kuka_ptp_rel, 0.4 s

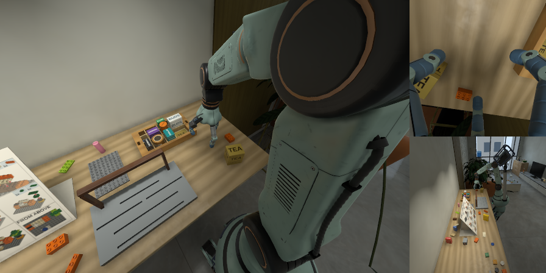R joints 17 1 117 9 56 -6, 361 -86 1073, 2 9 -100, 96 -27 -1, 98, tips 0 -57 147, 49 29 147, -49 28 147. Torso joints 281. Base. Head -36 49. Camera 35 164 1529, 53 -39 -75, -59 -80 0

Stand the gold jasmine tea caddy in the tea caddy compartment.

PTP_REL {A1 9.41, A2 -6.59, A3 11.23, A4 -1.99, A5 -4.75, A6 -3.26}
GRIP(98.7)
